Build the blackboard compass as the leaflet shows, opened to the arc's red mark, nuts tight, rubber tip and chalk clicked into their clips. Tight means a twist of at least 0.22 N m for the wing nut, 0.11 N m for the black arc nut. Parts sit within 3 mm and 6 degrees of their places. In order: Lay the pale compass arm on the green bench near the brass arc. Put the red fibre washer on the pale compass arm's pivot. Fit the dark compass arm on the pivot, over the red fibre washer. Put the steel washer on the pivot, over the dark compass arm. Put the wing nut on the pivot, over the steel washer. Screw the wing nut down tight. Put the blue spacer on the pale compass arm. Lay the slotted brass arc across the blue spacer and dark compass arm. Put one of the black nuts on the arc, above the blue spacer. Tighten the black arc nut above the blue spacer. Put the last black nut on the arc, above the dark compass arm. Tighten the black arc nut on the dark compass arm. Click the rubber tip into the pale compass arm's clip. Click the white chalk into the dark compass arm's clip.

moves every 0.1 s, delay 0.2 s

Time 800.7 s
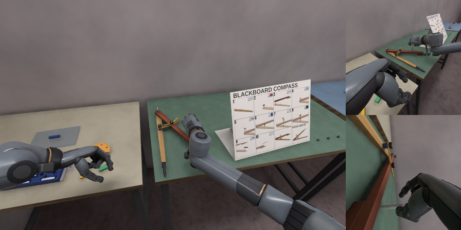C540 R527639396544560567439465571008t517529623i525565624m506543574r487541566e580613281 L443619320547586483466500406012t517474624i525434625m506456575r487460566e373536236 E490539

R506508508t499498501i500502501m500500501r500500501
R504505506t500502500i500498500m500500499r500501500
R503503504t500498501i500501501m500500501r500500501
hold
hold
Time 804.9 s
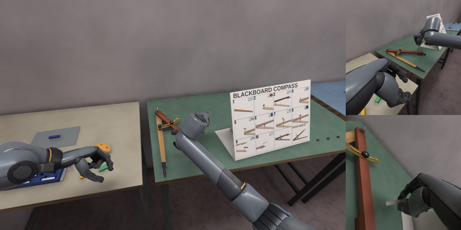C540 R534636385532593517519476595000t516537624i524556625m506545565r487542558e562619281 L443619320547586483466500406012t517474624i525434625m506456575r487460566e373536236 E490539

R507504482503521515500e497507488
R507503482507522515500e503507486
R506504482509522515500e507506484
R505505482509522514500e506506483
R506505481509522514500e502507480
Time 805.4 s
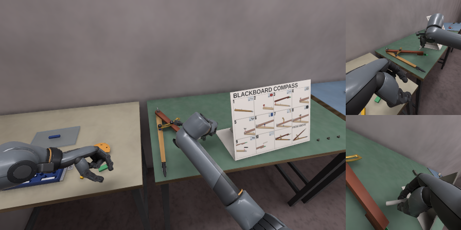C540 R536638374506599513564486575000t516537624i524556625m506545565r487542558e559623273 L444619320547586483466500406012t517474624i525434625m506456575r487460566e373536236 E490539

R506505481510522515500e504507480
R505505481510522515500e504506480
R505505482509522514500e506505483
R504504484508519512500e502504484
R504504486507516510500e502503486
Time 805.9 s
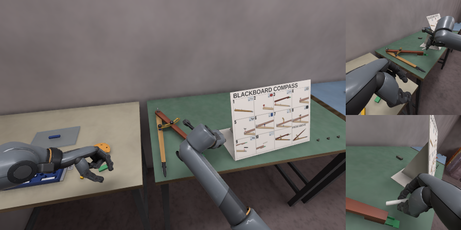C540 R539641365488594532591498541000t516537624i524556625m506545565r487542558e561626263 L444619320547586483466500406012t517474624i525434625m506456575r487460566e373536236 E490539

R502503490505512508500e504502490
R502502494503508505500e505500495
R501501497e503500498
hold
hold
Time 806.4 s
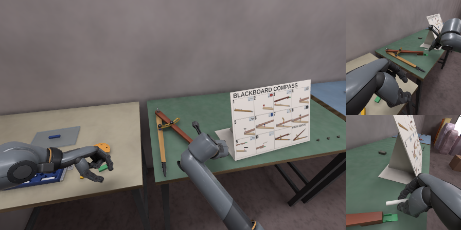C540 R540642359483588545598509519000t516537624i524556625m506545565r487542558e563627258 L444619320547586483466500406012t517474624i525434625m506456575r487460566e373536236 E490539

R500499500500500500500t504508498i499491497
R499500500t504509497i499490496
R495501497500499500500t504512496i499488495m500500499r500500499
R490503495500498500500t503512496
R489507495500497500500i499488495m500500498r500501499
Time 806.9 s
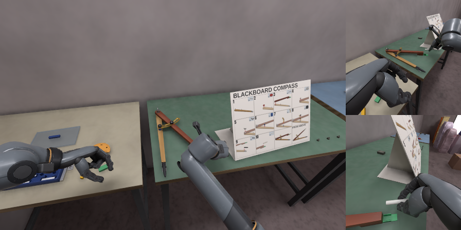C540 R540642359483588545598509519000t517537624i524555625m506545565r487542558e563627258 L443619320547586483466500406012t517474624i525434625m506456575r487460566e373536236 E490539

R491511496
R495513498t502508498i499491497
R497513500t502505499i499494498m500500501
R499512501t502506499m500500502r500499502
R500510501m500499503
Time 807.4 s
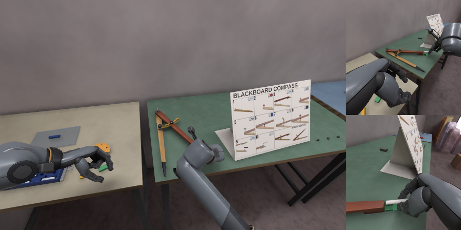C540 R535646357482588545597509522000t517537624i524555625m506545563r486543557e562628256 L444619320547586483466500406012t517474624i525434625m506456575r487460566e373536236 E490539

R500508500t502507498r500499502
R500508500
R500509501i499492497
R501510501499500500500t499506498
hold
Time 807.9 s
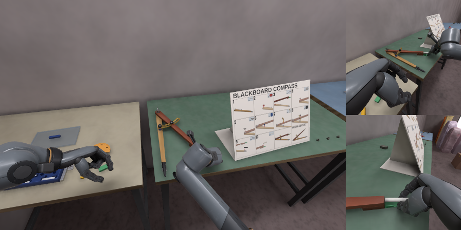C540 R535650358482587545597509522000t519539623i524552624m506544566r487542559e562628255 L444619320547586483466500406012t517474624i525434625m506456575r487460566e373537237 E490539

hold
hold
R501508502m500500501
R500507502r500500501
R500506503
